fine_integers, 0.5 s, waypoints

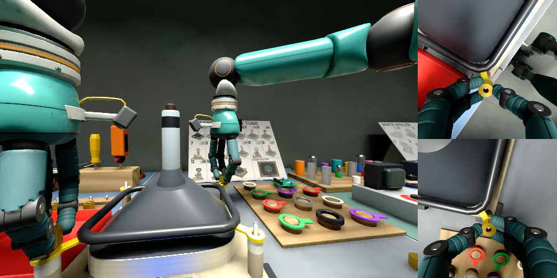R 506 -87 101, -1 0 -100, 96 28 -1, 9, tips 0 -14 145, 12 12 146, -12 12 146. L 336 133 101, 1 0 -100, -88 -48 -1, 9, tips 0 14 145, 12 -13 146, -12 -12 146. Base. Head -7 2. Camera 183 -11 197, 99 -12 -4, -12 -99 0
50643,-8692,10056,-18882,-25051,59,902,0,-1395,14462,1151,1207,14592,-1152,1227,14584,33635,13287,10113,-27018,15967,-76,940,0,1400,14458,1151,-1294,14575,-1152,-1205,14589,0,0,0,-1211,361

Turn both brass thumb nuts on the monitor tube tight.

50761,-8471,10131,-29602,-10538,25,0,0,161,13737,1151,85,14094,-1151,69,14072,33722,13406,10097,-13790,28135,1,0,0,-70,13776,1151,-117,14087,-1152,-101,14169,15,8,0,-1198,373
